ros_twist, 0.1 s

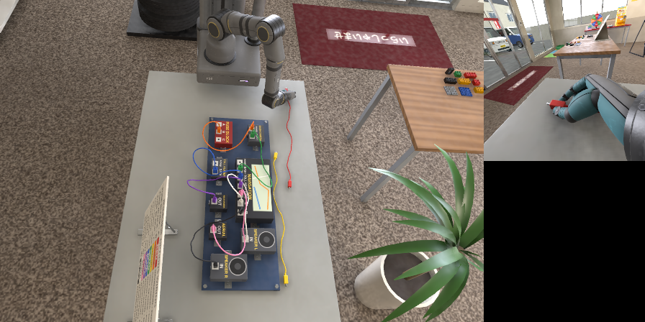R 138 338 10, -79 2 -61, 3 100 0, 3, tips 13 28 104, 14 49 105, 5 37 56. Base. Camera 1259 -26 1184, -51 10 -85, 1 99 11

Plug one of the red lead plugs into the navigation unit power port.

twist: {linear: {x: -0.002, y: 0.005, z: 0.066}, angular: {x: 0.00, y: 0.00, z: 0.00}}
gripper: {position: 0.000}
thumb: {thumb_x: 0.000, thumb_y: 0.000, thumb_z: 0.000}
index: {index_x: 0.000, index_y: 0.000, index_z: 0.000}
middle: {middle_x: 0.000, middle_y: 0.000, middle_z: 0.000}
cmd_vel: {linear: {x: 0.000, y: 0.000}, angular: {z: 0.00}}
